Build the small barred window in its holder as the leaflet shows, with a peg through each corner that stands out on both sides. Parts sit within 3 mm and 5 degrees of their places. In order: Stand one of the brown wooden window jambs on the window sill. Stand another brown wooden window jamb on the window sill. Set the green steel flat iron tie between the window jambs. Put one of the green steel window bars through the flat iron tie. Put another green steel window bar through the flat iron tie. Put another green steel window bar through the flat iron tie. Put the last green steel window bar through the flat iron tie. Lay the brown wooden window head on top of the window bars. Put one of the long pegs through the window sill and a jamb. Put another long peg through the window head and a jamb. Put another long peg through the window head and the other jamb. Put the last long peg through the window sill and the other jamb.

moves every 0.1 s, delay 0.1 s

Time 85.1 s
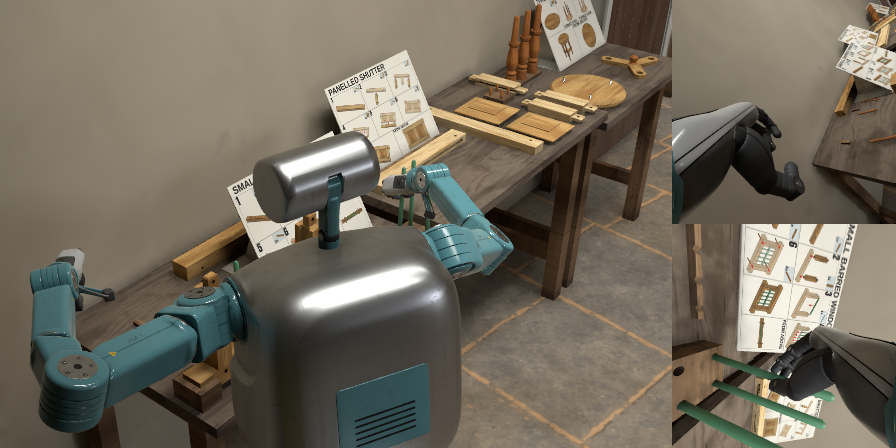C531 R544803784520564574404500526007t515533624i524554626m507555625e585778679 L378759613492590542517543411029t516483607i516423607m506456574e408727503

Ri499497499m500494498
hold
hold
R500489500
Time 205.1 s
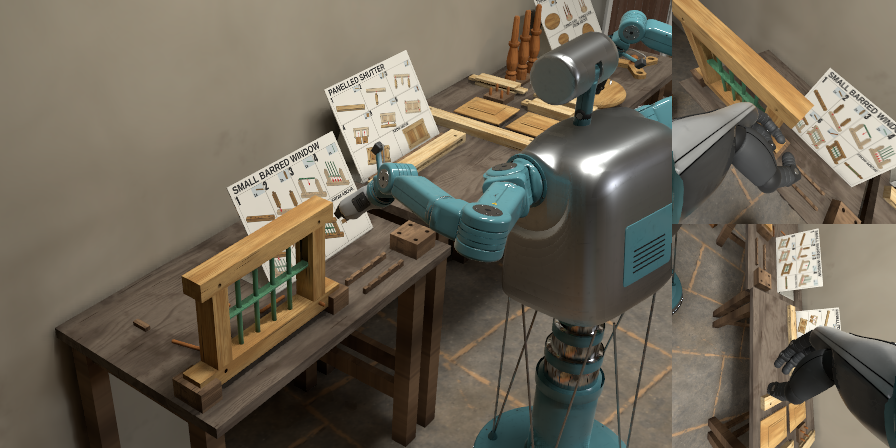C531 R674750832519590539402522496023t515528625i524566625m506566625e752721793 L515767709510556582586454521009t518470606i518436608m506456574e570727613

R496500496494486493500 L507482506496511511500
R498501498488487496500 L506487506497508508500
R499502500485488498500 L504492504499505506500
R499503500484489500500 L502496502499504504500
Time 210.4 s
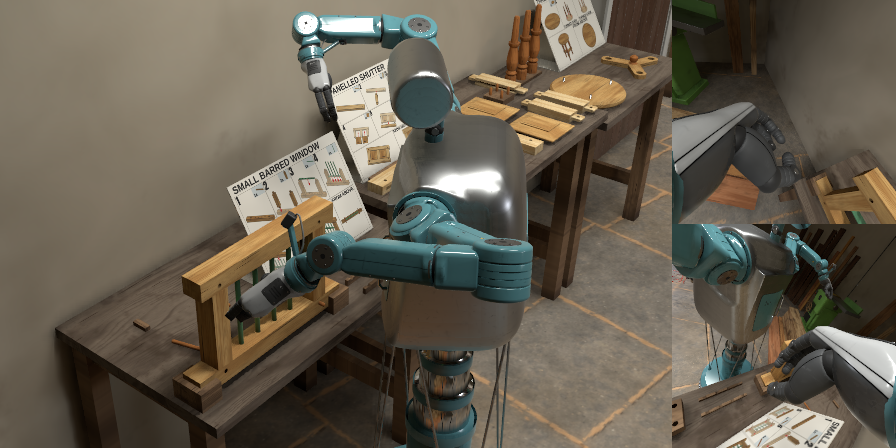C531 R493739767529596494497495400023t515528625i524566625m506566625e546701797 L461745578457563565564470571009t518470606i518436608m506456574e568701542

B528543555
B525538549
B521532541
B517525533
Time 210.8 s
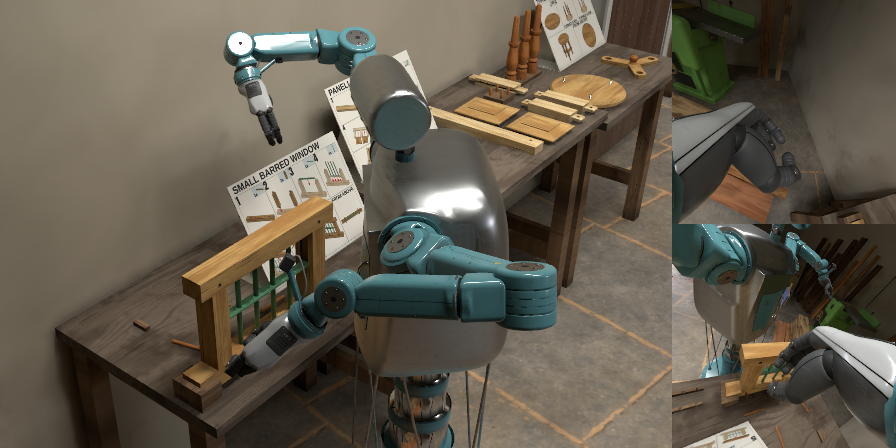C531 R463739736530596499514495401023t515528625i524566625m506566625e509701774 L463745543447563557551470581009t518470606i518436608m506456574e574701526

B513519525
B509513517
B505507509
hold
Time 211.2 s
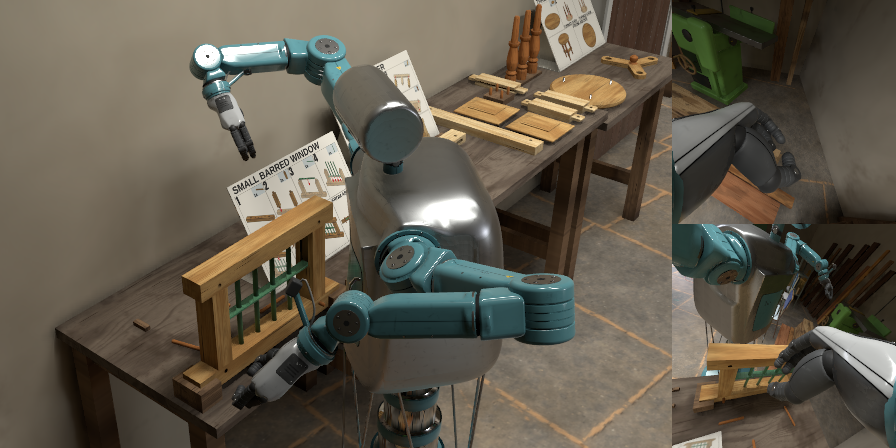C531 R450739719529596502522495403023t515528625i524566625m506566625e494701761 L467745527443563552544470585009t518470606i518436608m506456574e578701519

hold
hold
hold
hold
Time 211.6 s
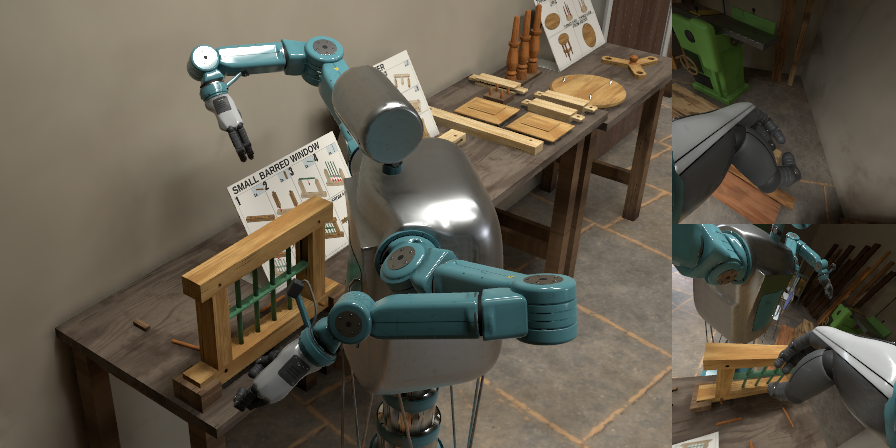C531 R450739719529596502523495403023t515528625i524566625m506566625e493701761 L467745527442563552544470585009t518470606i518436608m506456574e578701519

hold
hold
Ri500501500
Rt500495501i499507502m499496497
Rt499482502i497520503m499483484
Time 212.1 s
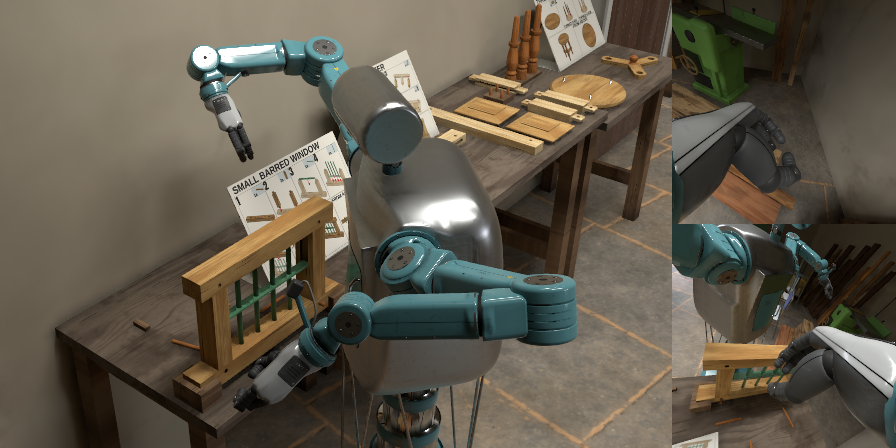C531 R450739718529596502523495403024t515528625i524566625m506566625e493701761 L467745527442563552543470585009t518470606i518436608m506456574e578701519

Rt500469500i496531500m499478467
Rt500467497i493529496m500485462
Rt501477496i494520495m500496470
Ri496509497m501499485
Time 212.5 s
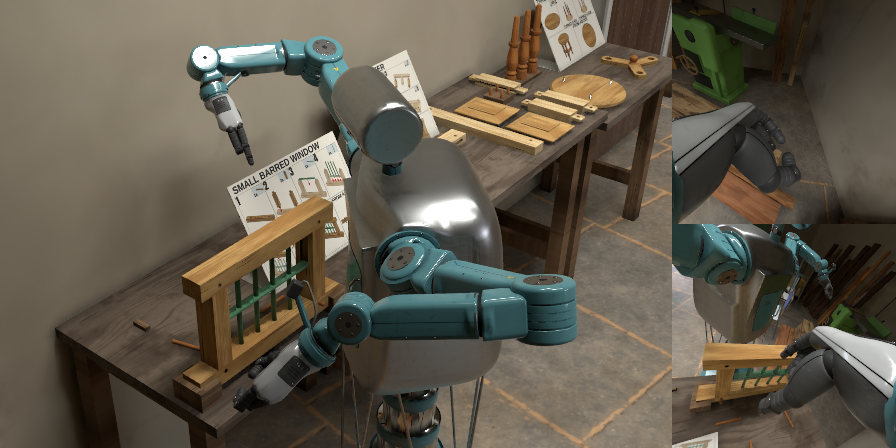C531 R450739718529596502523495403055t515500626i520596627m505544593e493701761 L467745527442563552543470585009t518470606i518436608m506456574e578701519

Rm501498493
Rt500498500m501499495
Rm500500497
Rt500504501i500496501
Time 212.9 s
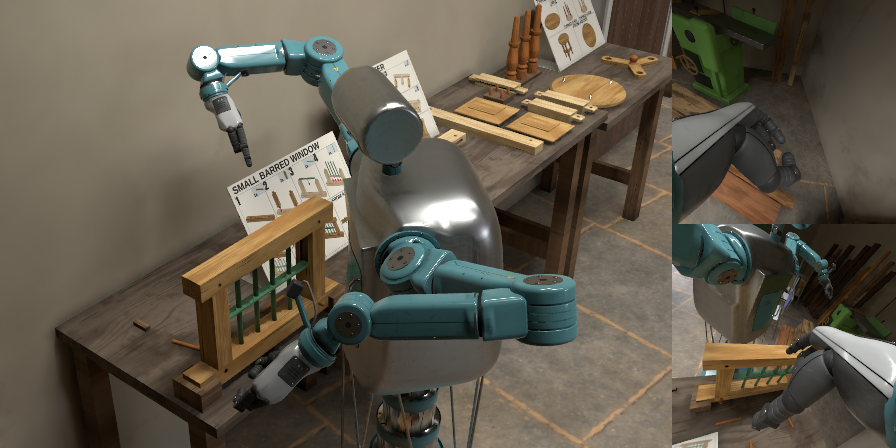C531 R450739718529596502523495403071t515488623i516605624m506543576e493701761 L467745527442563552543470585009t518470606i518436608m506456574e578701519

R502502505501498502500t500514502i499487502
R506506512503496504500t500516500i499483497
R510510520506492506500t500513496i500486494
R513514527507490508500t500510491i500489487
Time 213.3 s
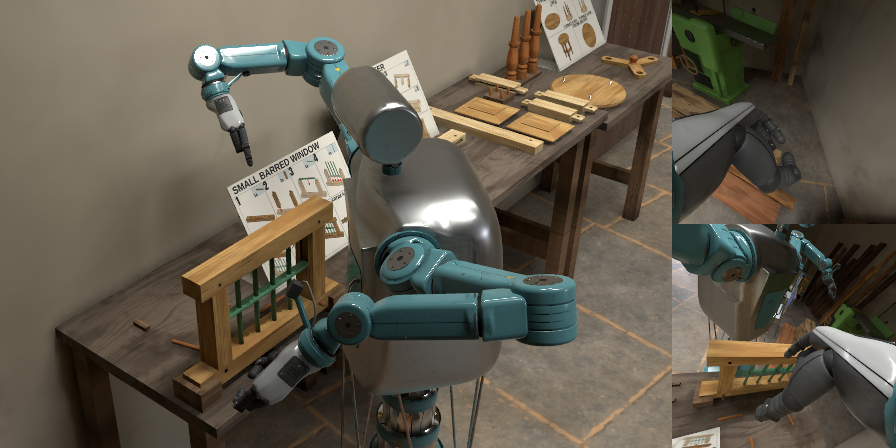C531 R450740721527596504526497403053t515500625i515592625m506543575e494703762 L467745527442563552543470585009t518470606i518436608m506456574e578701519

R515516532508488509500t500512484i501489486
R516516534509487510500t500510486i501490489
R512513527508489508500t501511491i502490495
R507508516505494505500t501510497i501491499
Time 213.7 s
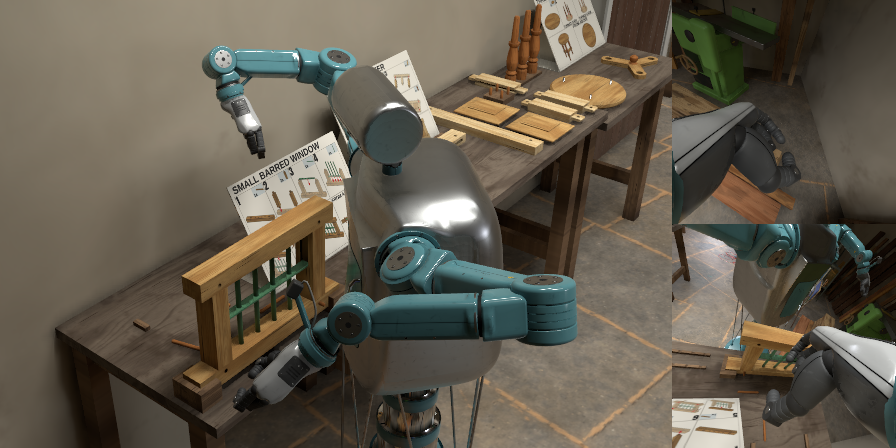C531 R456747734512598518540512409030t516515610i516576609m506543575e501712767 L467745527442563552544470585009t518470606i518436608m506456574e578701519

R504504509503497503500t502511499i501495500
R503503508503497502500t501509499i500495500
R504503508503497502500t500501500i500499500
R504504508502497502500t499498499i501494498m500500498
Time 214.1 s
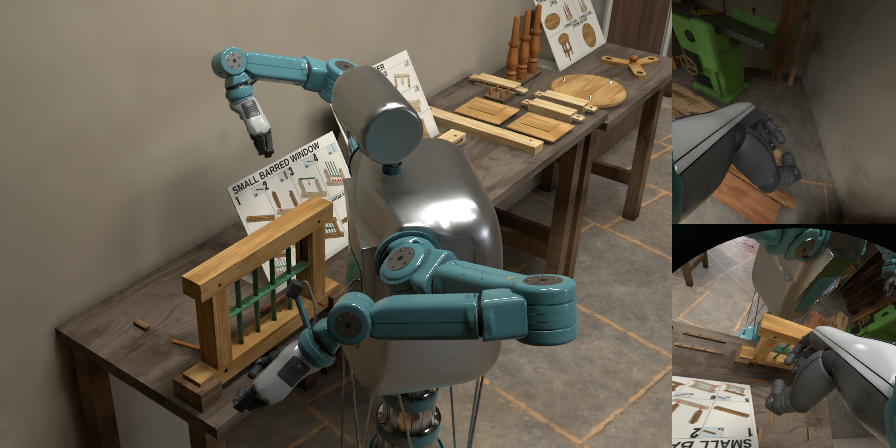C531 R458749739505597524545519413014t517527607i517568608m506543575e504718769 L467745527442563552544470585009t518470606i518436608m506456574e578701519

R504504507502497502500t500497500i501497500m500500499e505505502 Le499500500
R503503508502497502500t500502500i500498500m500500501e507501501
R503503507502497502500t501504500m500500501e507499501 Le500498500
R504505508503496502500t500503499i500497499e512489501
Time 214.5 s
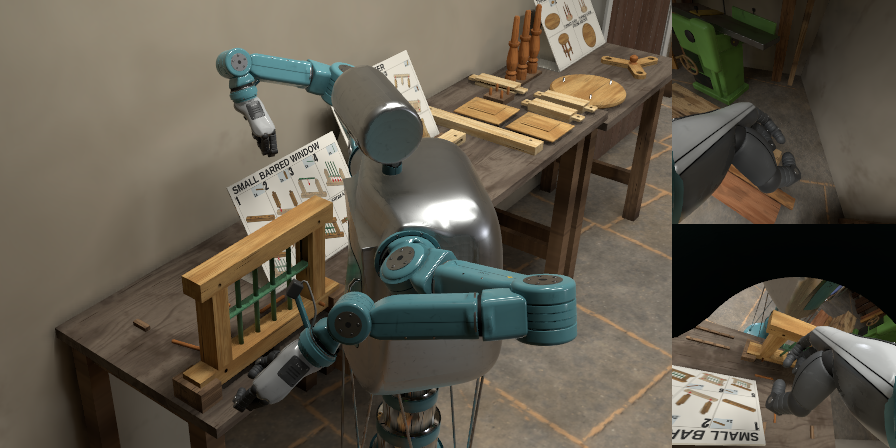C531 R459751743500596527549523416013t517526606i518564607m506543574e506720770 L467745527442563552543470585009t518470606i518436608m506456574e578701519

R507508514504495504500t501507497i502492497m500500497e523470499
R510509520505494506500t500500501i500500501m500501500
R513511524505492507500t500500501m500500501
R514514528507490508500
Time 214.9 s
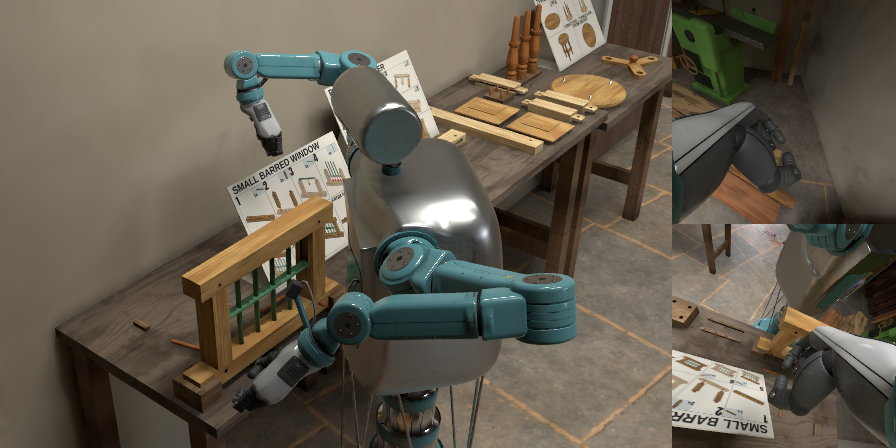C531 R461754748493594532553531421005t518532605i519560606m506543573e514711769 L467745527442563552543470585009t518470606i518436608m506456574e578701519

R515518532509488509500
R515520531510486509500i500501500
R513522526510485507500
R506526517510485503500
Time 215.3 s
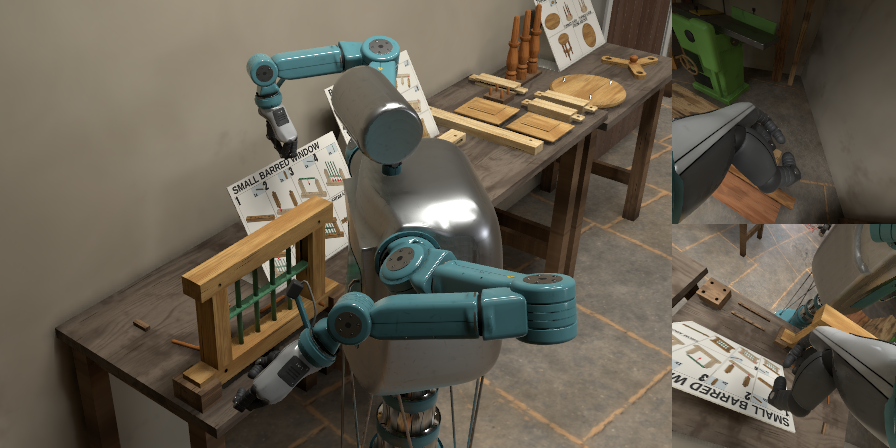C531 R466760761475588540560546435008t517530606i518564608m506543574e529703767 L467745527442563552544470585009t518470606i518436608m506456574e578701519

R500530505511486499500
R491532488511487494500
R485532474510489490500
R480529465509492487500
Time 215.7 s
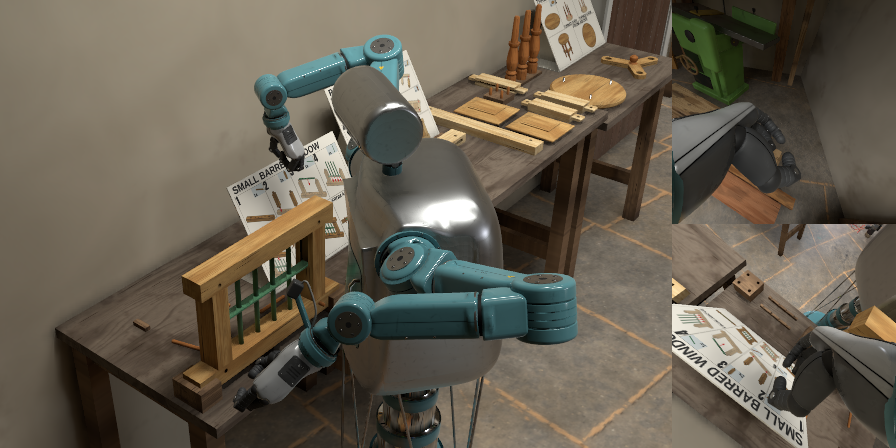C531 R466772764467582547572554456009t517530606i518564608m506543574e527704767 L467745527442563552543470585009t518470606i518436608m506456574e578701519

R479527462508495486500
R483522469505497489500
R489516478503499492500e467546492
R493512483502499495500e476518492
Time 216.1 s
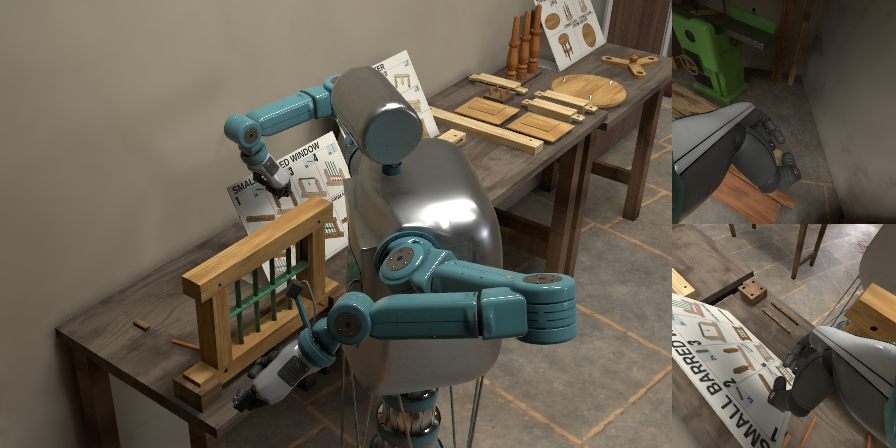C531 R459783750477582552584544469009t517530606i518564608m506543574e504731769 L467745527442563552543470585009t518470606i518436608m506456574e578701519

R493511485502499496500e478508492
R493513485501500495500e479506492
R493516483500500494500e477507490
R492526475499501492500e471514485
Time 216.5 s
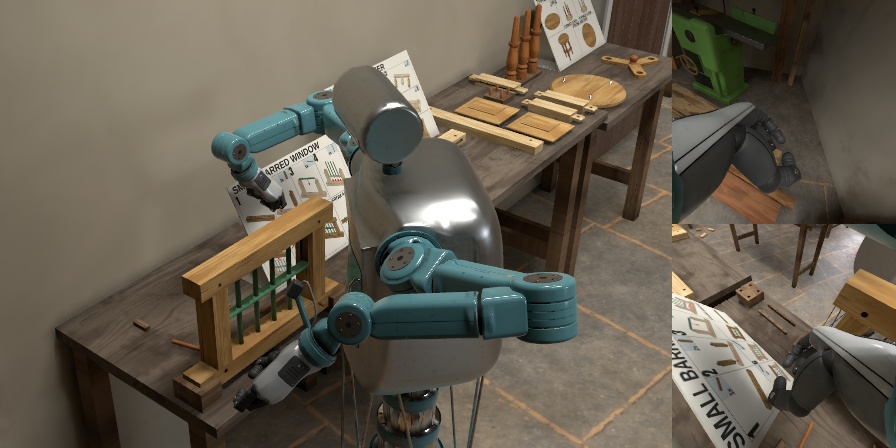C531 R456788743483582555588538471009t517530606i518564608m506543574e494736766 L467745527442563552543470585009t518470606i518436608m506456574e578700519

R491536468497503491500e467519480
R492542466495505491500e470519479
R496545469492508493500
R500547472489510494500
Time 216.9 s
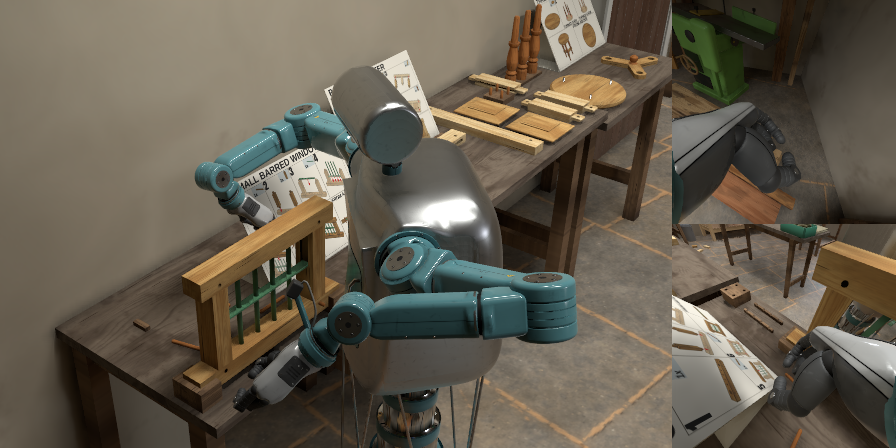C531 R453802731495585552590526466009t517530606i518564608m506543574e482743758 L467745527442563552543470585009t518470606i518436608m506456574e578700519

R503548475488511495500
R503548475488511496500
R503546476488511497500
R503542479489510497500
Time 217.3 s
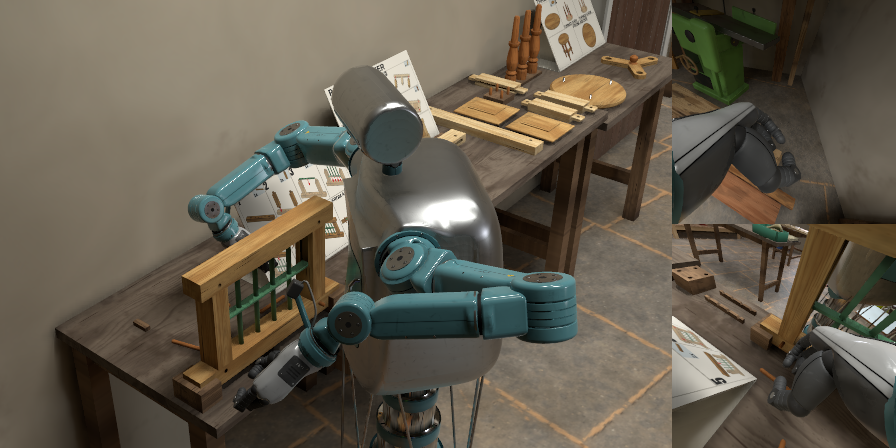C531 R454822720509592538585512450009t517530606i518564608m506543574e478753752 L467745527442563552543470585009t518470606i518436608m506456574e578700519

R502535483491509498500
R501525488493506498500
R501515492495504499500
hold
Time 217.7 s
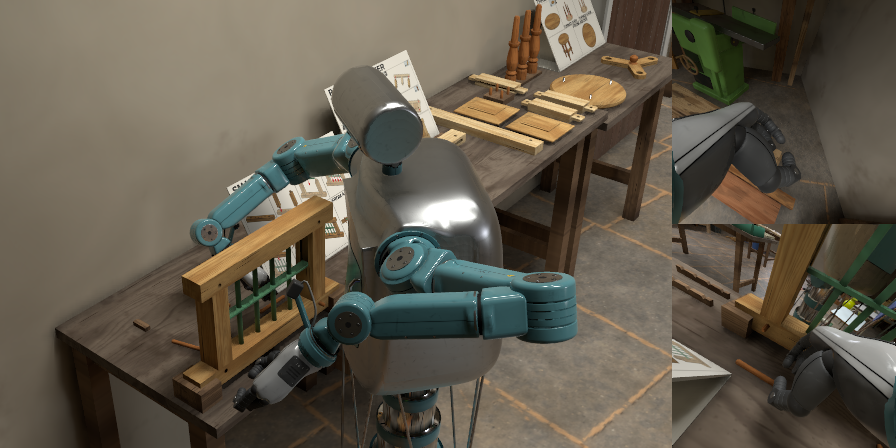C531 R456837712518595524579501438009t517530606i518564608m506543574e477761747 L467745527442563552543470585009t518470606i518436608m506456574e578700519

R501502500
hold
R500500500
hold
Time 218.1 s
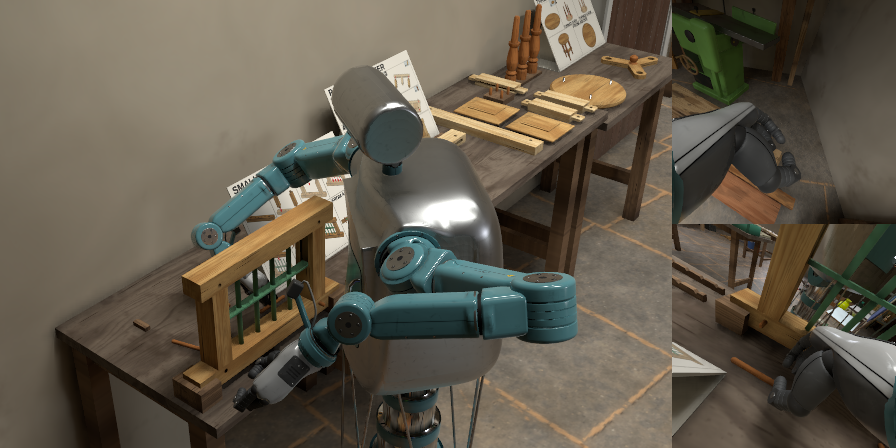C531 R456839711518596522578500437009t517530606i518564608m506543574e478762747 L467745527442563552543470585009t518470606i518436608m506456574e578700519

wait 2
R499508500
R499516500501500500500
R499520500
R499518500
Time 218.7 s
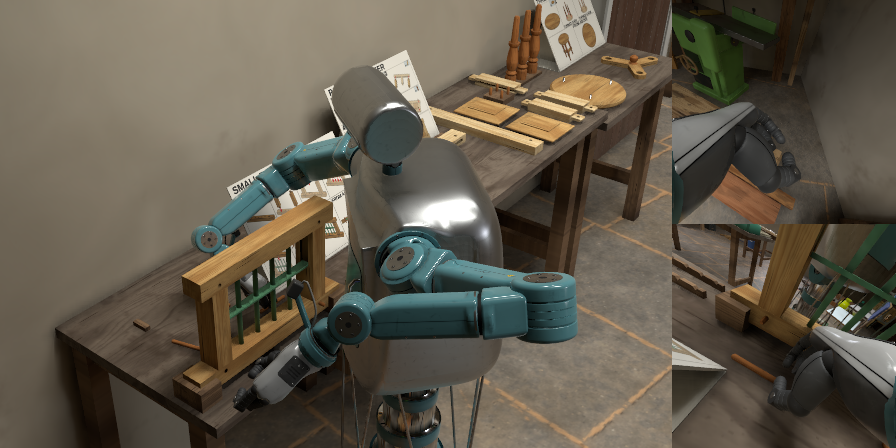C531 R456842711518596523578500437009t517530606i518564608m506543574e477763745 L467745527442563552543470585009t518470606i518436608m506456574e578700519

R500515500
R501512500
R500507500
hold
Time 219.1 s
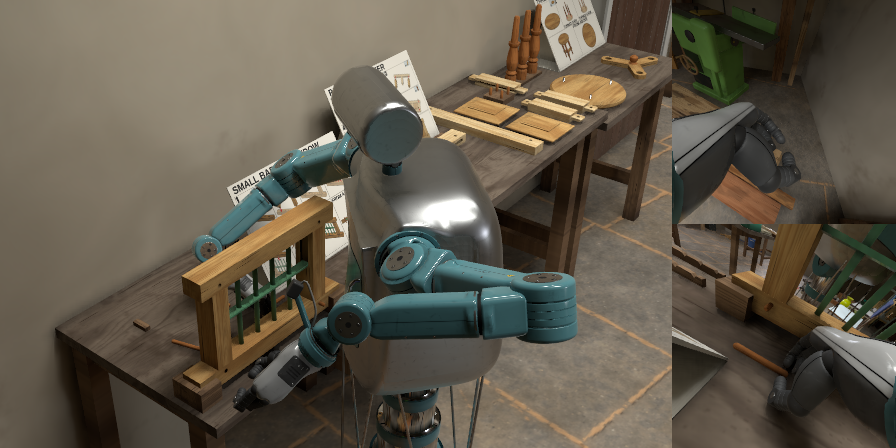C531 R456848711518596523578500437009t517530606i518564608m506543574e477767742 L467745527442563552543470585009t518470606i518436608m506456574e578700519

hold
Rt500499501
Ri499500500
Rt500505500i500495500
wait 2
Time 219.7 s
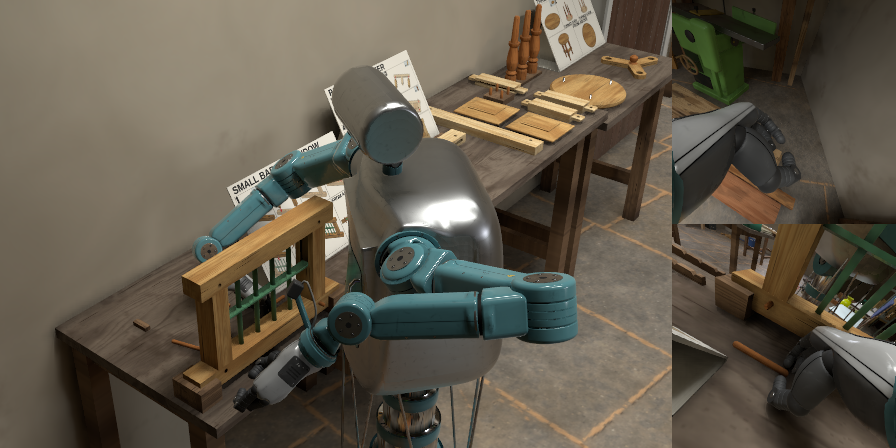C531 R455849711518596523578500437006t518532606i518562608m506543574e477767742 L467745527442563552543470585009t518470606i518436608m506456574e578700519

Ri501495500
hold
Rt499501500i500496500
Rt500498500i499500500
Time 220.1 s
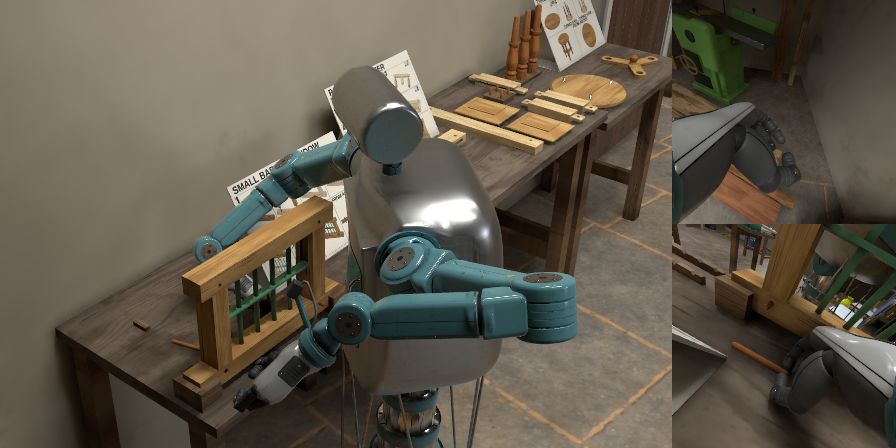C531 R455849711518596523578500437000t518535606i519557607m506543574e477767742 L467745527442563552543470585009t518470606i518436608m506456574e578700519

Rt500500499i500498499m500500499
Rt501503498i501496498m500500497
Rt501505498
Rt500504498m500500497
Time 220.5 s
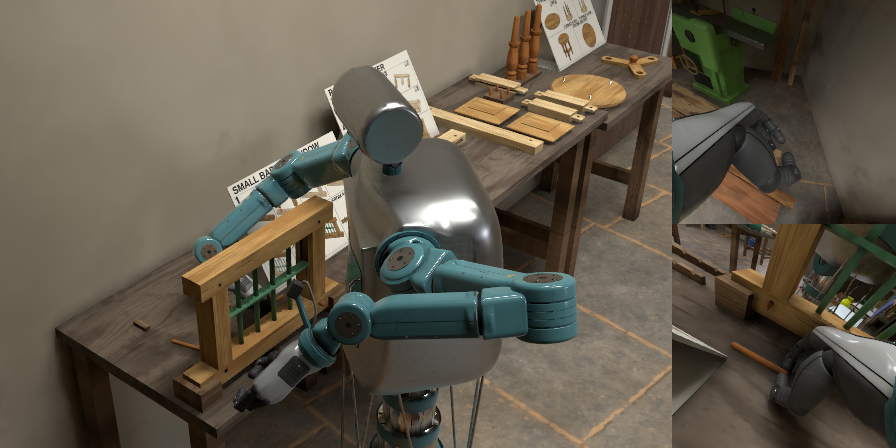C531 R455849711518596523578500437000t518535605i519556607m506543572e477767742 L467745527442563552543470585009t518470606i518436608m506456574e578700519

Rt500505498i501495498m500500497
Rm500500497
Rm500500497
Rt500505498m500500497
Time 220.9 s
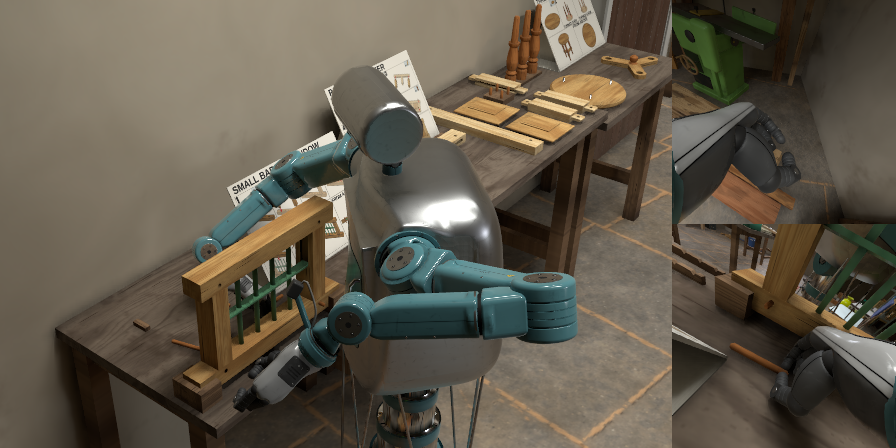C531 R455849711518596523578500437000t518536605i519555607m506543569e477767742 L467745527442563552543470585009t518470606i518436608m506456574e578700519

R500499501m500500497
R500489501
R500475500500499500500t500504499i500496499m500500497
R499462501501496502500t501502500i500497500m500501498e501478516
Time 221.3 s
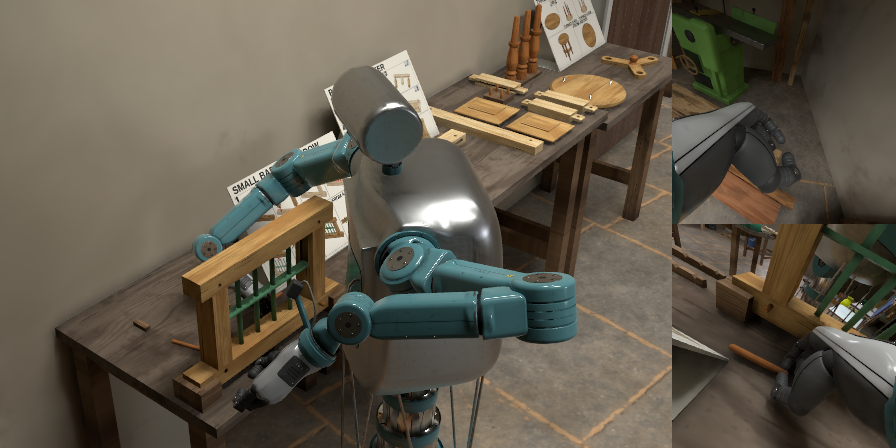C531 R455846711518596523578501437000t518536605i519555607m506543565e477766743 L467745527442563552543470585009t518470606i518436608m506456574e578700519

R498454504502493504500i500498500
R497449507502490505500i500497499m500501500
R497446508502488506500t500504498i500497497
R496445508502487506500i501496497
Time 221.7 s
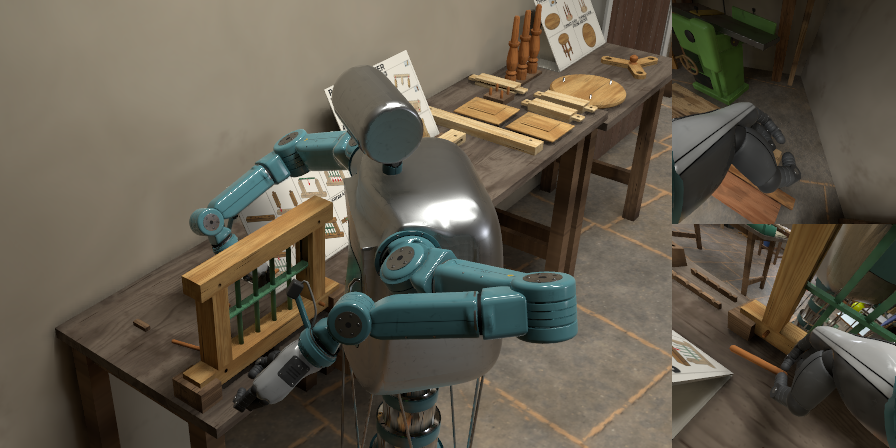C531 R454826713509596527584507446000t518536606i519555608m506544564e478756750 L467745527442563552544470585009t518470606i518436608m506456574e578700519

R496445508503487506500t500505497m500501499
R496445508503487506500i501495497
R496445508503488506500t500506497
R496446509503488506500i501494497e501477507
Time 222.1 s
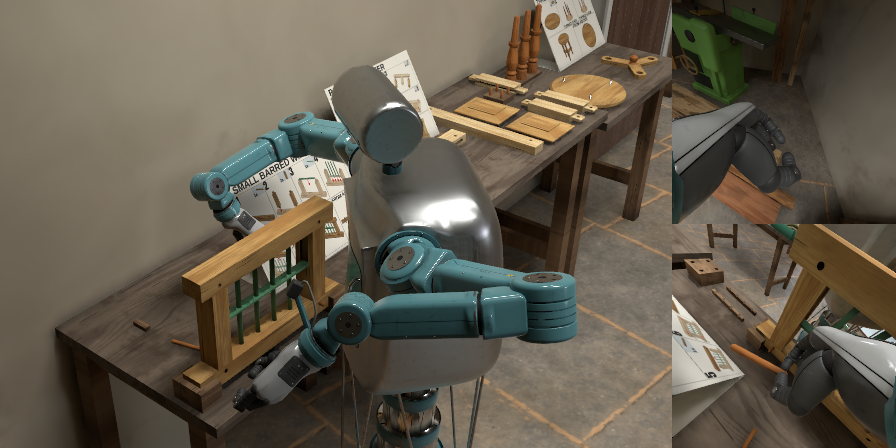C531 R452803717494595531591518464000t518536606i519555608m506545563e480746756 L467745527442563552544470585009t518470606i518436608m506456574e578700519

R496446509502487506500e501472507
R496445508502487506500e501468506
R496446508503488506500e501465504
R497450508503488506500e502462503 Le500503499
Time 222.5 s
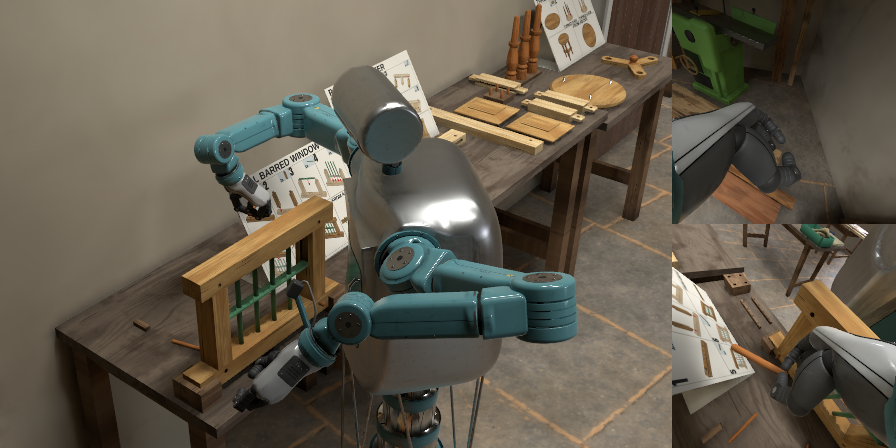C531 R450780720479593531594528481000t518536606i519555608m506545563e481735759 L467745527442563552543470585009t518470606i518436608m506456574e578700519

R497453507502489505500e504458503
R496454503502487505500t500504499i501496498e504457499 Le500502500
R493452498503485506500t500502500i500497499m500499501e503456495
R492457491504483506500m500499502e499458490
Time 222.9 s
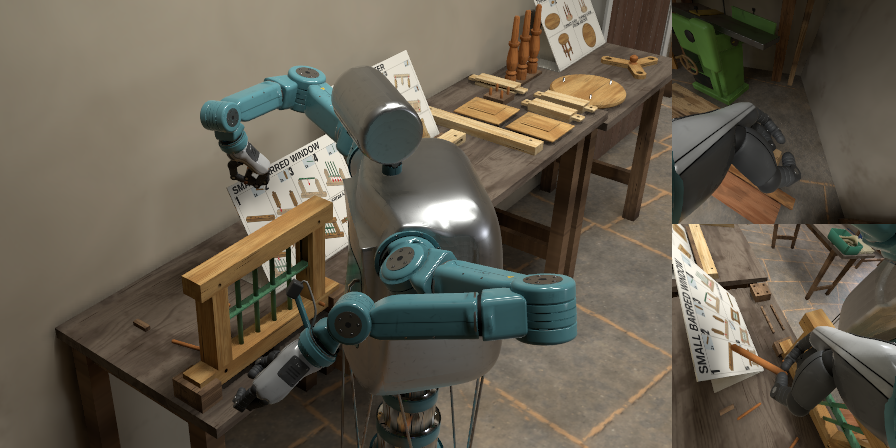C531 R448760722466589529593536500000t518536606i519555608m506545563e483718760 L467745527442563552544470585009t518470606i518436608m506456574e578701519

R491466484503482506500t500502499e496463486
R491476477503482505500m500500502e493466483
R490483472503482504500e491466479
R489489467503481503500e488467474
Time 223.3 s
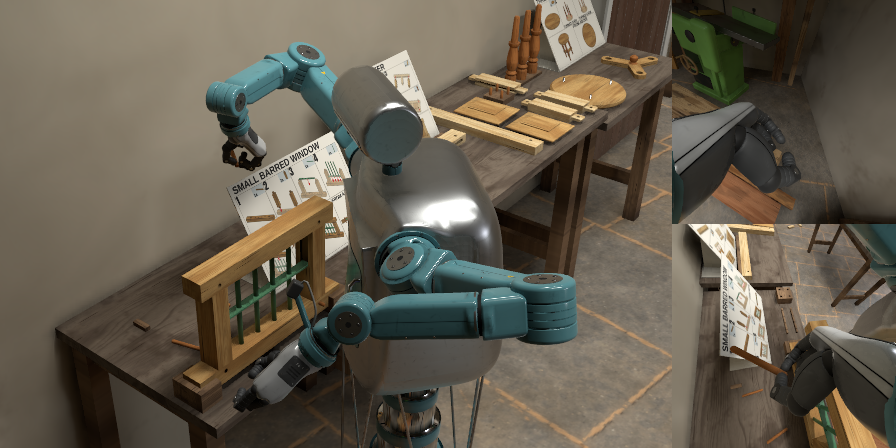C531 R444747715452585522587543525000t518536606i519555608m506544565e481703755 L467745527442563552543470585009t518470606i518436608m506456574e578701519

R489494464503481502500t501503499i501497498e485474472
R490498462503481502500t500503499e482481471
R490500460502481502500e481486471
R491501458501480502500t500504498i500496498m500500499e481490470
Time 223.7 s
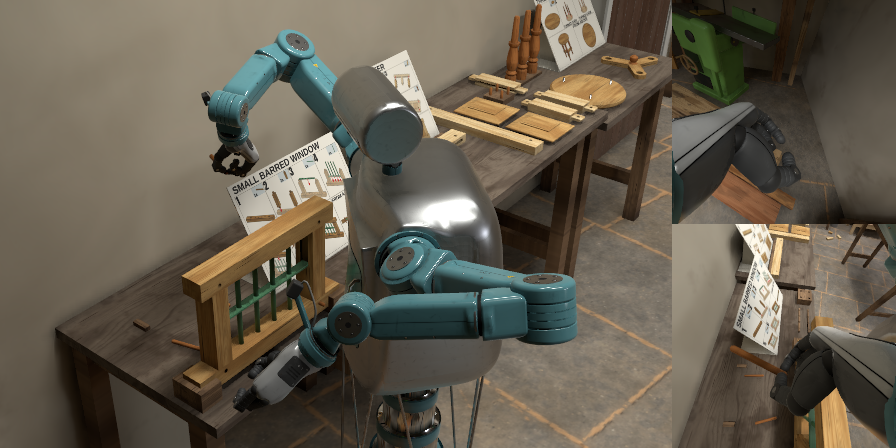C531 R439745699445582512576543549000t518536606i519555608m506544566e475691743 L467745527442563552543470585009t518470606i518436608m506456574e578701519

R492503457501481501500i500495497m500500498e482491469
R494504456500481500500t500503499i500497499e484492469
R496505454498481500500m501500500
R499507452497480499500m500500501
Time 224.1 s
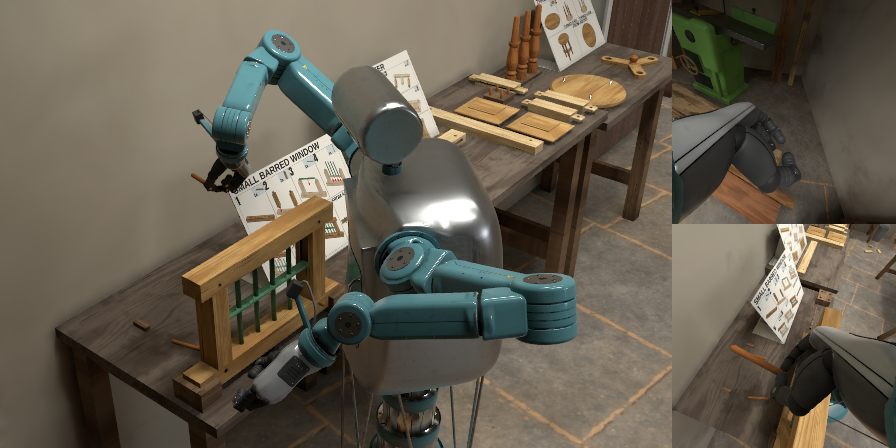C531 R436746680443582498559543569000t518536606i519555608m506544564e468687730 L467745527442563552543470585009t518470606i518436608m506456574e578701519

R500509451496481498500i501497498
R502510450495481498500t501504498i501496497e487501470
R503511450495481497500m500500499e488502470
R504511453495483497500t501505497i501495497e486509473
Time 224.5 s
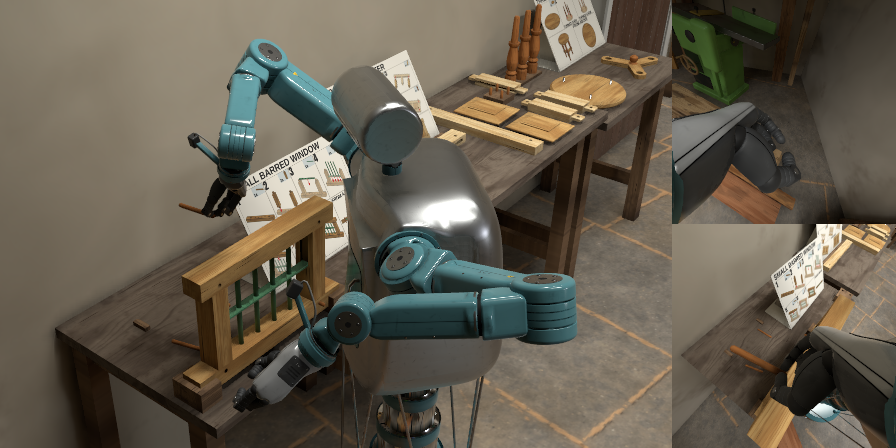C531 R437750659448583478539546580000t518536606i519555608m506544565e461687717 L467745527442563552543470585009t518470606i518436608m506456574e578701519

R504510458495485497500
R502508468495488498500t500506497i501494496m500501499
R501505479497492499500
R501502488498495500500t500504498i501496497
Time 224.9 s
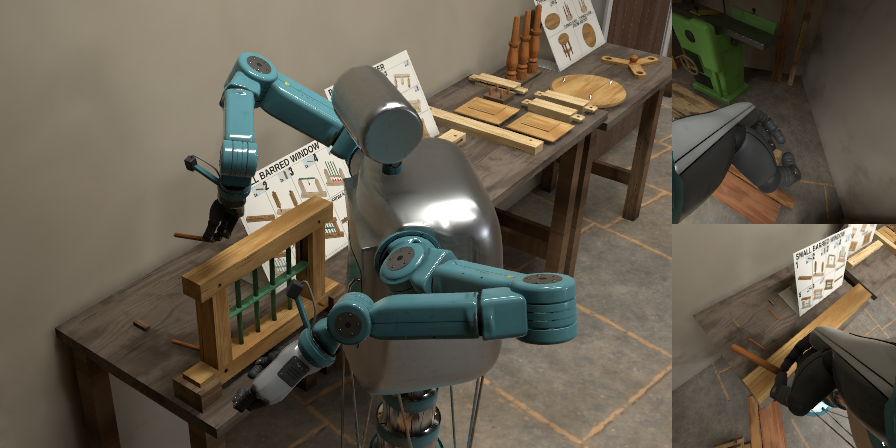C531 R439754642457583464525549583000t518536606i519555608m507545563e456691706 L467745527442563552543470585009t518470606i518436608m506456574e578701519

R501501495t500502499i501497498
Rm500499501
Rm500499502
hold
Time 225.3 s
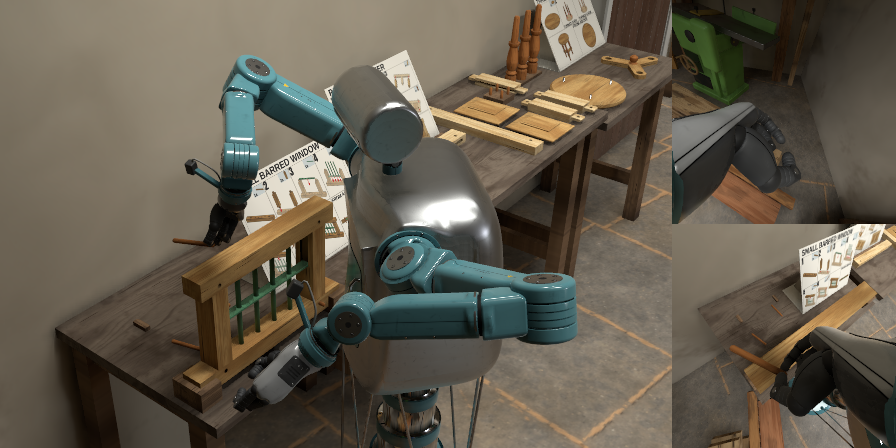C531 R439754640458582462523550583000t518536606i519555608m507545564e456691705 L467745527442563552543470585009t518470606i518436608m506456574e578701519

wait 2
B496499497
B487497488
B474495476
B461493464
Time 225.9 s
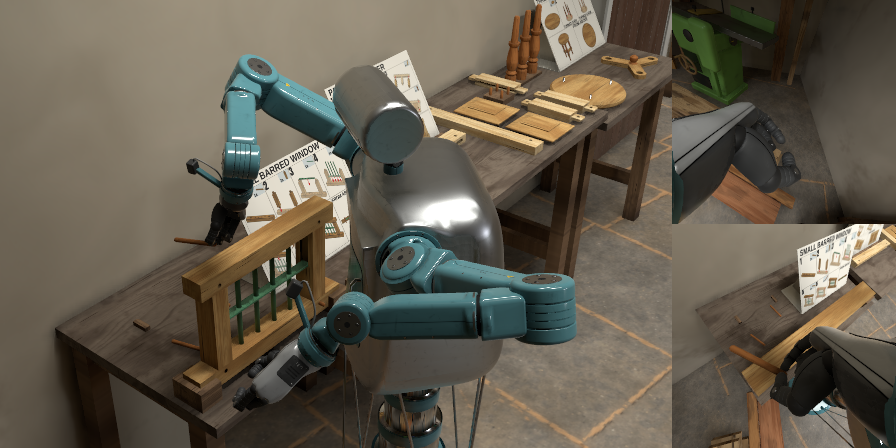C531 R440755642458583462524550583000t518536606i519555608m507544565e459692707 L467745528443563553545470584009t518470606i518436608m506456574e579701519

B451491455
B444490449
B440490445
B439491443
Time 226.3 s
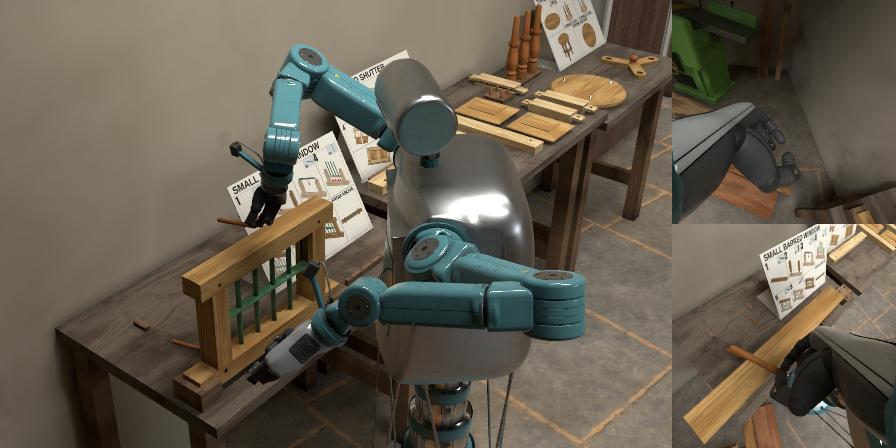C531 R462754661453582468534550579000t518536606i519555608m507544565e488691723 L473745545451563560555470578009t518470606i518436608m506456574e583701521

B440491445
B444491449
B452492455
B462493464
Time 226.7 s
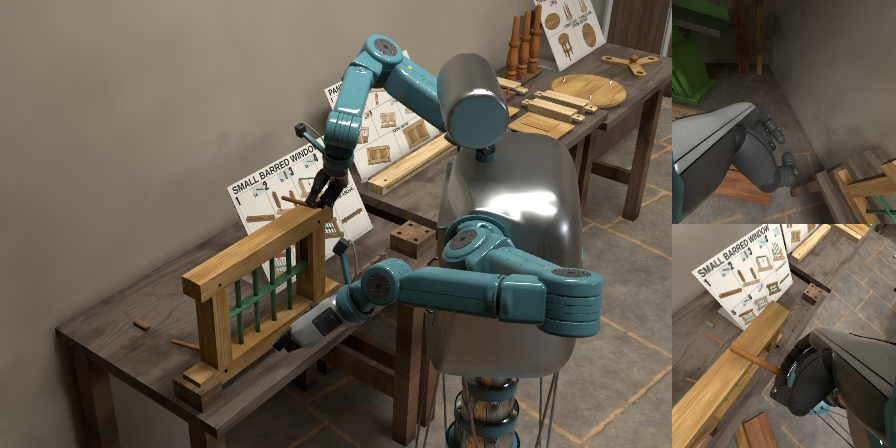C531 R493754681448582476547550572000t518536606i519555608m507544565e529692737 L485745564461563567567470567009t518470606i518436608m506456574e589701523

B473495475
B486497487
hold
R497501500500500499500
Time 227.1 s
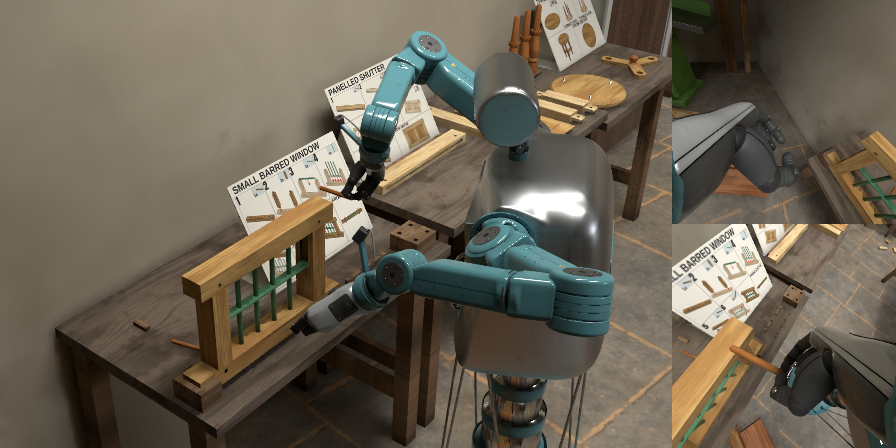C531 R510754689446582481553551568000t518536606i519555608m507544565e550692742 L492744573467563570573470562009t518470606i518436608m506456574e591701523

hold
hold
R502499500
hold
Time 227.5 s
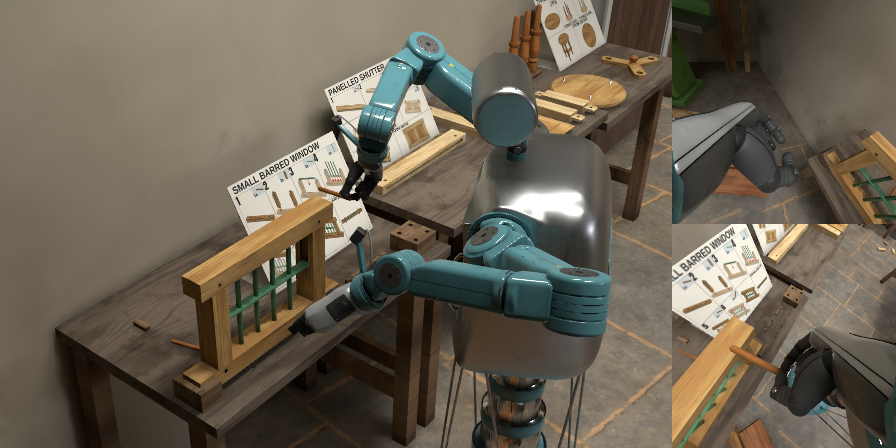C531 R509754689447583480553550568000t518536606i519555608m507544565e549692742 L491745573467563570573470562009t518470606i518436608m506456574e591701523

hold
hold
hold
R503510497500498499500
